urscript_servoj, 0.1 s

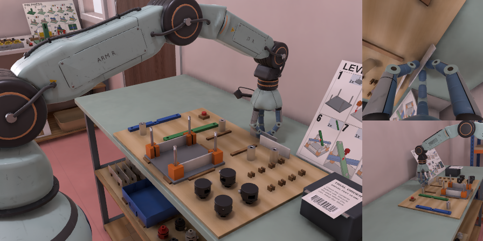R joints 14 59 50 3 63 2, 633 -163 38, 0 0 -100, 96 -29 0, 15, tips 0 -15 147, 14 8 147, -13 8 147. Torso joints 244. Base. Camera -223 -582 517, 67 60 -42, 66 -75 -3
servoj([0.2434, 1.0235, 0.8689, 0.0481, 1.0920, 0.0353])
rq_move(228)
set_thumb([0.000, -0.015, 0.147])
set_index([0.014, 0.008, 0.147])
set_middle([-0.013, 0.008, 0.147])
set_torso([0.244])
set_base([0.000, 0.000, 0.0000])

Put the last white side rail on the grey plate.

servoj([0.2430, 1.0215, 0.8736, 0.0467, 1.0896, 0.0359])
set_index([0.013, 0.008, 0.147])
